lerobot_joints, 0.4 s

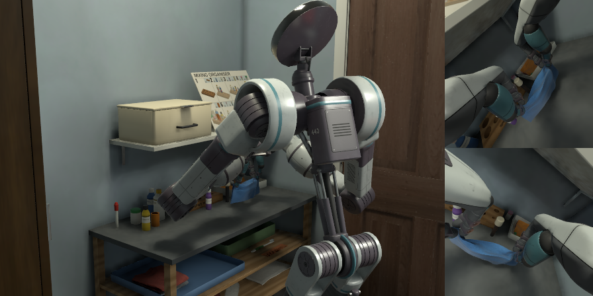R joints 38 25 -14 116 25 -86 13, 690 -195 137, 6 2 -100, 97 22 7, 3, tips 20 46 154, 30 65 156, 6 76 153. L joints 58 22 -59 118 6 -93 51, 635 -55 134, 18 8 -98, -97 19 -16, 0, tips 21 -43 153, 30 -62 155, 6 -59 153. Torso joints 510. Base. Camera -1296 1068 718, 86 -47 -19, -48 -88 0
{"right_j1.pos": 38.3, "right_j2.pos": 25.0, "right_j3.pos": -14.4, "right_j4.pos": 116.1, "right_j5.pos": 25.0, "right_j6.pos": -85.7, "right_j7.pos": 13.0, "right_grip.pos": 3, "right_thumb_x.pos": 20.3, "right_thumb_y.pos": 46.5, "right_thumb_z.pos": 153.5, "right_index_x.pos": 30.2, "right_index_y.pos": 64.7, "right_index_z.pos": 155.5, "right_middle_x.pos": 5.5, "right_middle_y.pos": 75.7, "right_middle_z.pos": 153.0, "left_j1.pos": 57.9, "left_j2.pos": 21.9, "left_j3.pos": -59.4, "left_j4.pos": 118.3, "left_j5.pos": 5.8, "left_j6.pos": -93.0, "left_j7.pos": 50.8, "left_grip.pos": 0, "left_thumb_x.pos": 21.4, "left_thumb_y.pos": -42.7, "left_thumb_z.pos": 153.1, "left_index_x.pos": 29.6, "left_index_y.pos": -61.5, "left_index_z.pos": 154.6, "left_middle_x.pos": 5.7, "left_middle_y.pos": -59.4, "left_middle_z.pos": 153.2, "t1.pos": 510.3, "forward.pos": 0.0, "left.pos": 0.0, "turn_left.pos": 0.0}

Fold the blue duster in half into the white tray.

{"right_j1.pos": 39.0, "right_j2.pos": 25.4, "right_j3.pos": -11.0, "right_j4.pos": 111.9, "right_j5.pos": 23.2, "right_j6.pos": -82.8, "right_j7.pos": 14.8, "right_grip.pos": 0, "right_thumb_x.pos": 22.4, "right_thumb_y.pos": 57.4, "right_thumb_z.pos": 150.3, "right_index_x.pos": 29.4, "right_index_y.pos": 55.2, "right_index_z.pos": 152.2, "right_middle_x.pos": 5.5, "right_middle_y.pos": 76.0, "right_middle_z.pos": 153.4, "left_j1.pos": 61.1, "left_j2.pos": 16.8, "left_j3.pos": -62.0, "left_j4.pos": 111.1, "left_j5.pos": 3.7, "left_j6.pos": -89.5, "left_j7.pos": 48.4, "left_grip.pos": 0, "left_thumb_x.pos": 22.5, "left_thumb_y.pos": -51.7, "left_thumb_z.pos": 151.1, "left_index_x.pos": 29.6, "left_index_y.pos": -54.9, "left_index_z.pos": 152.2, "left_middle_x.pos": 5.8, "left_middle_y.pos": -58.5, "left_middle_z.pos": 152.7, "t1.pos": 510.6, "forward.pos": 0.0, "left.pos": -0.1, "turn_left.pos": 0.0}
